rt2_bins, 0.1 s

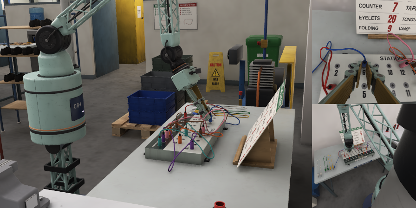R 789 95 94, 52 -7 -85, -14 -99 0, 14. Base. Camera 1191 -1620 633, -35 90 -26, 94 35 -4

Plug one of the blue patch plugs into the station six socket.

0 128 128 125 128 128 128 255 128 128 128
